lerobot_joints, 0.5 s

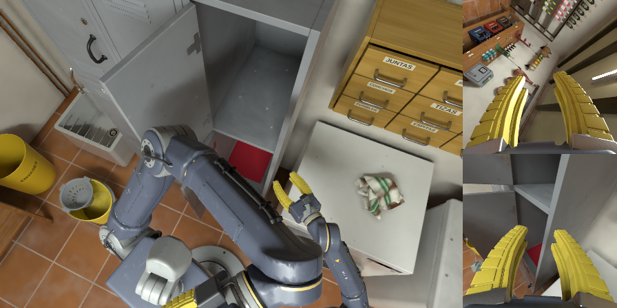R joints 45 43 -32 136 -125 61 -8, 503 -63 1210, 41 88 -23, 91 -42 1, 47. L joints 148 -9 -69 75 -88 -124 102, -22 -90 1735, -92 37 -16, -36 -59 72, 51. Camera 131 -128 2229, 31 25 -92, 60 -80 -1
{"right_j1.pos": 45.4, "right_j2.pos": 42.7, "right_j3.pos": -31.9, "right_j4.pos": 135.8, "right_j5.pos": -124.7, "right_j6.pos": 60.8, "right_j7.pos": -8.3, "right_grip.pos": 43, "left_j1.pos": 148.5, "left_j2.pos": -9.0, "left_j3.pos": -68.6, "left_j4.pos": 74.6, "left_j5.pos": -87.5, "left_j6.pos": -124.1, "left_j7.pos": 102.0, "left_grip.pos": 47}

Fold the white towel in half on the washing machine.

{"right_j1.pos": 34.7, "right_j2.pos": 53.2, "right_j3.pos": -27.2, "right_j4.pos": 129.2, "right_j5.pos": -116.2, "right_j6.pos": 52.6, "right_j7.pos": -19.5, "right_grip.pos": 42, "left_j1.pos": 149.0, "left_j2.pos": -8.3, "left_j3.pos": -86.4, "left_j4.pos": 78.9, "left_j5.pos": -88.5, "left_j6.pos": -108.6, "left_j7.pos": 83.4, "left_grip.pos": 45}
